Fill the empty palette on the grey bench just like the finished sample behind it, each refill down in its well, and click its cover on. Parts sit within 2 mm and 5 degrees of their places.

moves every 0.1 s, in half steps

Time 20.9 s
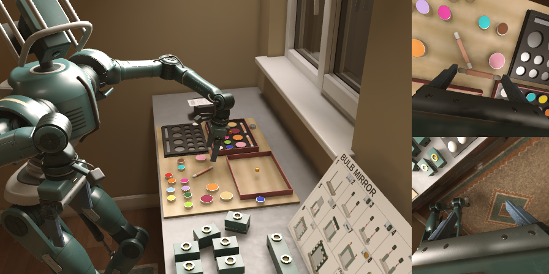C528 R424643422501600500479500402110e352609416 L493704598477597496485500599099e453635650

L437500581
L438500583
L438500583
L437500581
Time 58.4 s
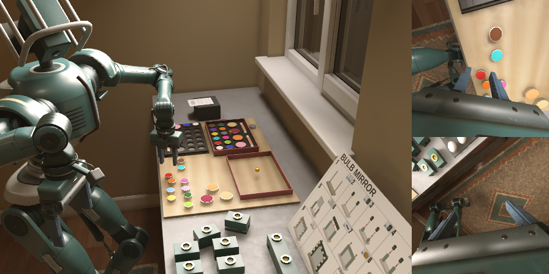C528 R424643422500600500479500402110e352609416 L456705579500600500596500472042e446647654

L500508471
L500514493
L500512500
L500508500
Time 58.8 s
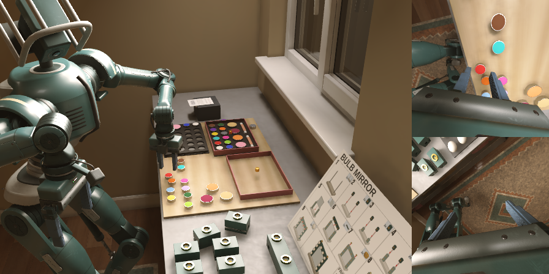C528 R424643422500600500479500402110e352609416 L456707575500600500596500474042e448650650

hold
hold
hold
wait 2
L498512499
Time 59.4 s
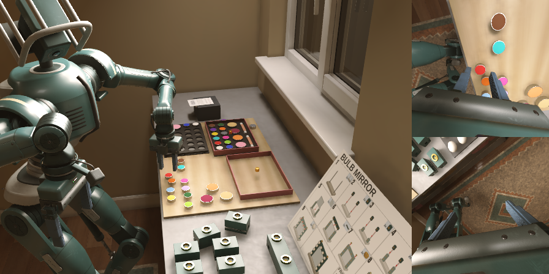C528 R424643422501600500479500402110e352609416 L456708575500600500596500473042e448650650

L499526497
L499530497
L500526500
L500518500
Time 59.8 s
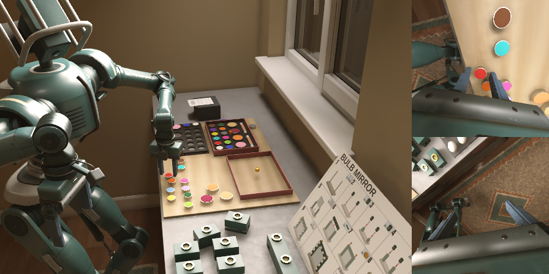C528 R424643422501600500479500402110e352609416 L456714575500600500596500473042e447652650

L500510500500500500484
L500504500
L500502500
hold
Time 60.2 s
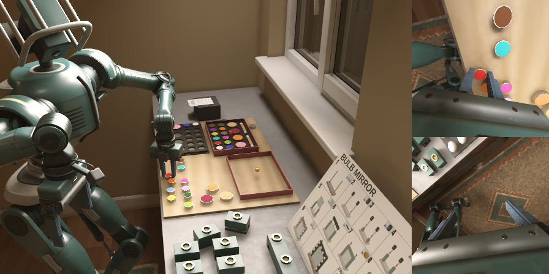C528 R424643422501600500479500402110e352609416 L456715575500600500596500473028e447653649

hold
hold
L500502500500500500497
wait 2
L500490500
L499478502
L500472500
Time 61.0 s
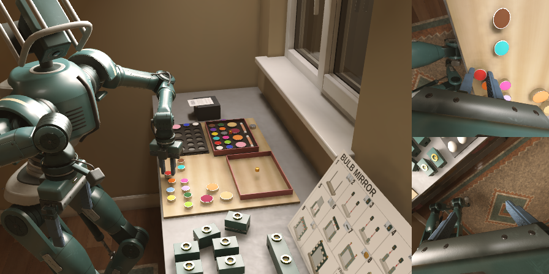C528 R424643422501600500479500402110e352609416 L455712575500600500596500473028e447652650

L502472504
L508472524500502500500
L513474552500506500500
L520480578500510500500
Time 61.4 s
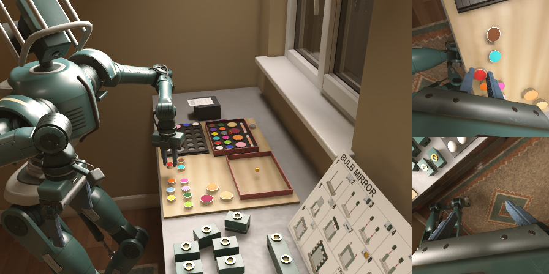C528 R424643422500600500479500402110e352609416 L458706583500600500596500470028e445647655

L524488595500512500500
L527496604502512501500
L529500605502512501500
L527500604499512502500
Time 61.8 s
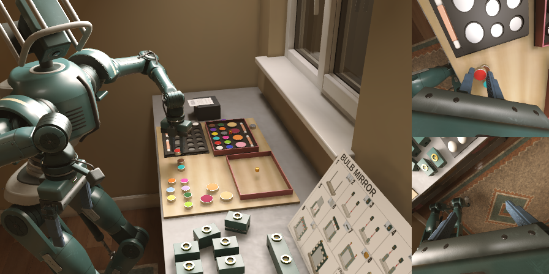C528 R424643422501600500479500402110e352609416 L463705603500600500593500463028e431636669

L527500604499512502500
L526500606500514500500
L527500604500514500500
L527500604500512500500
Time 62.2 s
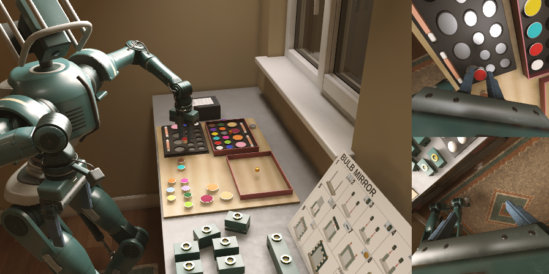C528 R424643422501600500479500402110e352609416 L470705629500600499588500453028e418627676

L527502604502512501500
L529502605502514501500
L528500603500514500500
L525500596501512498500
